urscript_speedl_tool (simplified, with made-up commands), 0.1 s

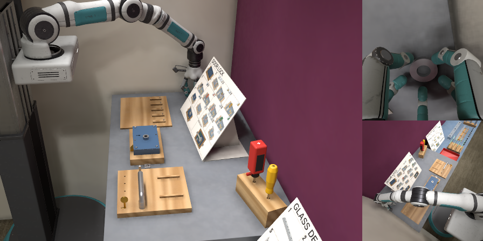R 80 869 1739, 0 100 0, 90 0 43, 57, tips 0 -37 147, 35 -11 147, 21 29 147, -22 30 147, -35 -11 146. Base. Camera 1713, 1 51 86, 100 -2 0

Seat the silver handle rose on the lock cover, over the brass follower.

speedl(in_tool([-0.004, -0.001, 0.033, 0.00, 0.00, 0.00]), a=5)
rq_move(163)
set_thumb([0.000, 0.000, 0.000])
set_index([0.000, 0.000, 0.000])
set_middle([0.000, 0.000, 0.000])
set_ring([0.000, 0.000, 0.000])
set_little([0.000, 0.000, 0.000])
set_base([0.000, 0.000, 0.00])
